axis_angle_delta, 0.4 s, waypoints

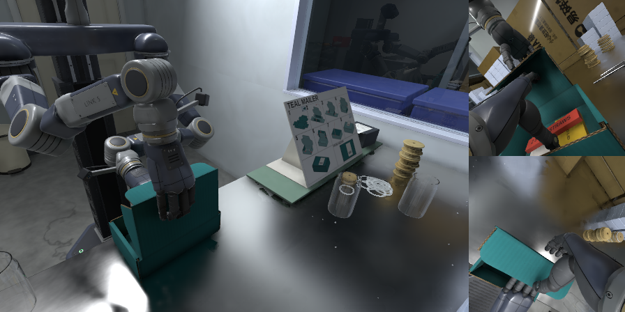R 616 -49 940, -46 -1 -89, 89 2 -46, 72, tips 15 -2 124, 21 85 125, 4 85 125, -13 86 121, -28 88 109. L 556 -64 837, 63 1 -78, -78 -2 -63, 96, tips 13 35 107, 22 -131 107, 5 -130 109, -12 -133 104, -30 -123 86. Base. Camera 1009 -255 1275, -62 61 -49, 68 73 5

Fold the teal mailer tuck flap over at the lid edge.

right position: 0.0 0.0 -0.2; rotation: -0.12 -0.99 -0.07 0.6; gripper: 5.4; thumb: 0.0 1.2 0.0; index: 0.0 0.0 0.0; middle: 0.0 0.0 0.0; ring: 0.0 0.0 0.0
left position: 0.0 0.0 0.1; rotation: -0.10 0.99 -0.02 0.9; thumb: 0.1 -1.4 0.9; index: -0.1 1.3 0.8; middle: -0.1 0.7 0.4; ring: 0.0 0.5 0.3; little: 0.0 0.0 0.0
base: 0.0 0.0 0.0
